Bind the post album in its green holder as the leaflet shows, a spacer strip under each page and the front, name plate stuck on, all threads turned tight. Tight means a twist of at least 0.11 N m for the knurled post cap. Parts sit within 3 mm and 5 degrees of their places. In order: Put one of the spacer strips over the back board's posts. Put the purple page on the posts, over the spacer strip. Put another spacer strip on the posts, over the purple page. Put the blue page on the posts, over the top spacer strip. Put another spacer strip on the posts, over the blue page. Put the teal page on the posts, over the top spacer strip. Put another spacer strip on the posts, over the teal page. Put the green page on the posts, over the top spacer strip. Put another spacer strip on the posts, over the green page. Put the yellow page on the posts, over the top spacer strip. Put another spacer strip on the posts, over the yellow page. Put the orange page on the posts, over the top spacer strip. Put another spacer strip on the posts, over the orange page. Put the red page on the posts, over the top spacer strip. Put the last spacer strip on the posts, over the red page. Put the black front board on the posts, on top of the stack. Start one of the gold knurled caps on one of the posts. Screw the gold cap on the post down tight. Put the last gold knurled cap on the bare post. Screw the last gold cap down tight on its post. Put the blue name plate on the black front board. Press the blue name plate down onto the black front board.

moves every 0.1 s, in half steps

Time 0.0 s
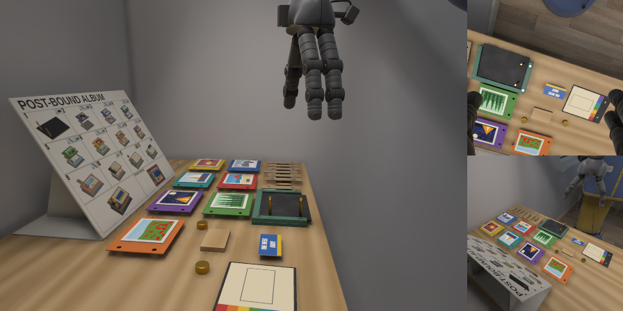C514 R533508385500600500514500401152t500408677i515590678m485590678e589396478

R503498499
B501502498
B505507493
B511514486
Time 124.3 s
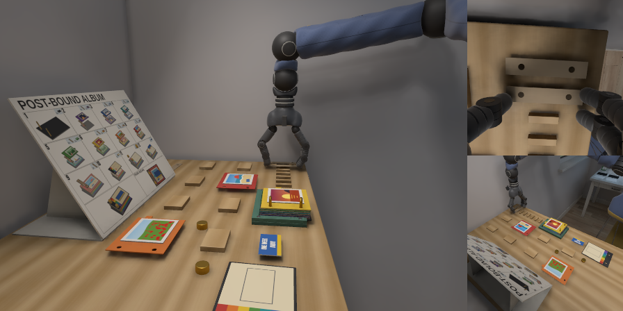C514 R541564503500600500599500487082t500447676i515553678m485551678e645455484

Rt500505500m500495500
Rt500505498i500495500m500495497
Rt500504497i500495499
Rt500502500i500497500m500498500
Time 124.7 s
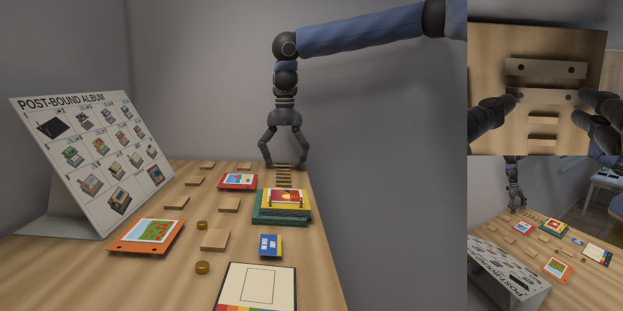C514 R541564503500600500599500487073t500452675i515550677m485545676e645455484

Rt500505501i500495500m500498501
Rt500508501i500492500m500496501
R502494496t500509500m500495500
R502484496i500491500
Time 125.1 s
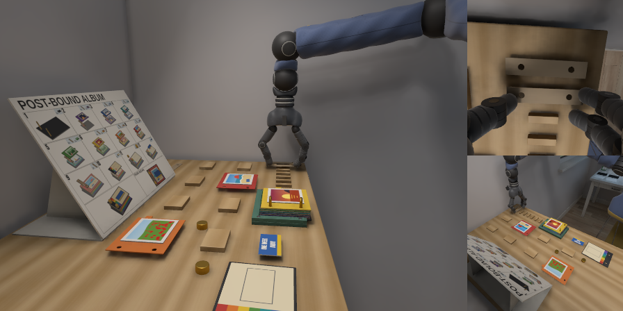C514 R541563503500600500599500487070t500454676i515551678m485541677e645455484

R501470494t500507500i500490500
R499458487
R497458468e502484496
R492468444e497482497
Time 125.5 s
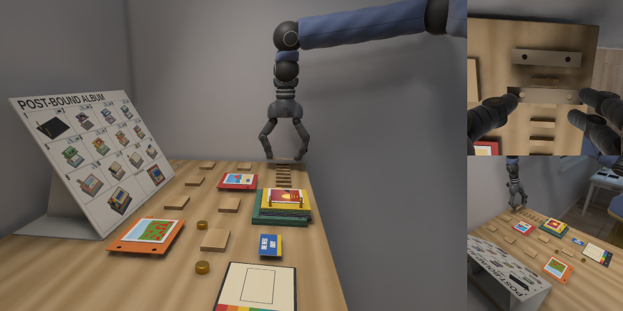C514 R541556499500600500599500487069t500454677i515551678m485540677e647453483

R490478423
R490486410
R489492401
R489492397e483492499
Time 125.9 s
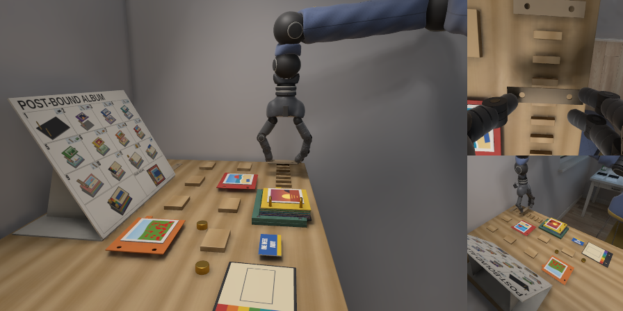C514 R538554480500600501599500487069t500454677i515551678m485540677e645451483

R487492396e481486498
R487492396e475486498
R487492396e470488498
R488492394e466488498
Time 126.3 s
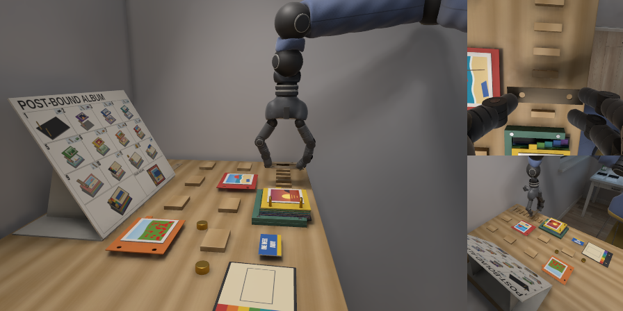C514 R536553458500600501599500487069t500454677i515551678m485540677e640447482

R489494397e462486496
R487492396e454486495
R487492396e452484494
R487492396e449478491
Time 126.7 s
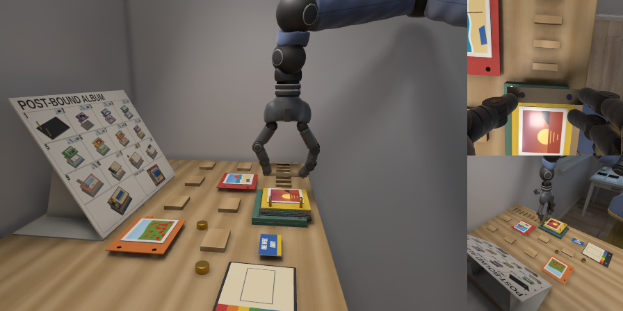C514 R533552439500600501599500487069t500454677i515551678m485540677e629442480

R489494397
R489494403
R490494414
R491494426e455488489
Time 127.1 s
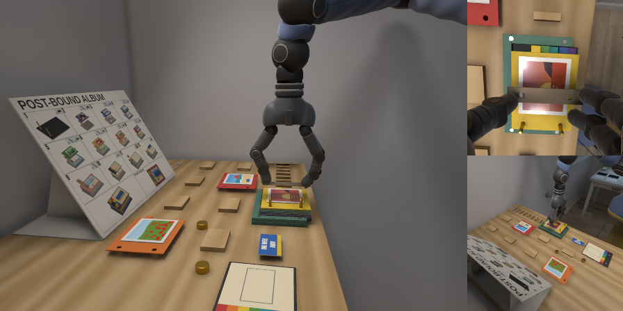C514 R531551419500600501599500487069t500454677i515551678m485540677e616437478

R493494438e460486487
R493496451
R496496465
hold
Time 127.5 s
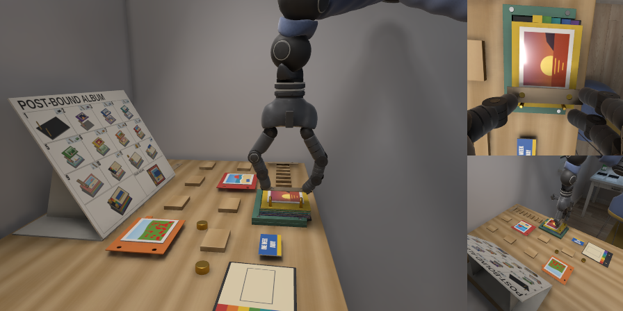C514 R530551408500600500599500488069t500454677i515551678m485540677e608434475

hold
R501498498
hold
R498498490
